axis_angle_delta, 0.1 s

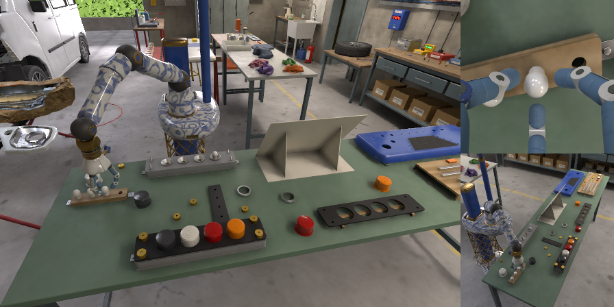R 542 -320 58, 0 -1 -100, 70 71 -1, 39, tips 0 -27 146, 23 14 146, -24 14 146. Base. Camera 1321 2 700, -81 17 -57, 20 98 1

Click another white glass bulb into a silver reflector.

position: 0.0 0.0 -0.8; rotation: -0.66 -0.74 -0.14 0.1; gripper: 3.8; index: 0.0 0.0 0.0; middle: -0.1 0.0 0.0
